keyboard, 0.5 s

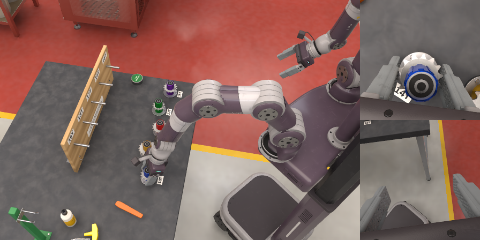R 449 1037 1001, -71 70 4, 7 2 100, 94. L -95 1221 588, -32 94 -11, -27 2 96, 59. Base. Camera 1252, 2 82 57, 100 -3 0

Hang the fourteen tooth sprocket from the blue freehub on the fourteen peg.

L> d1 r45 w1 x10
